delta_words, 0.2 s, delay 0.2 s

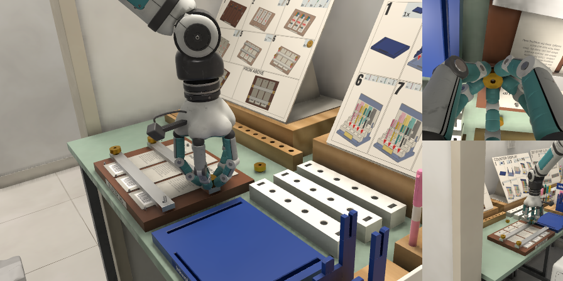R -33 344 646, -1 100 -1, 23 1 97, 19, tips 0 -17 146, 16 -6 146, 11 14 146, -10 14 146, -16 -6 146. Base. Camera 392, -3 39 92, 100 9 0

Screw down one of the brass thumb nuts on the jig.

R right 1 cw 51 close 15t500508496i490504495m493492495r507490494l510504495 B500500500
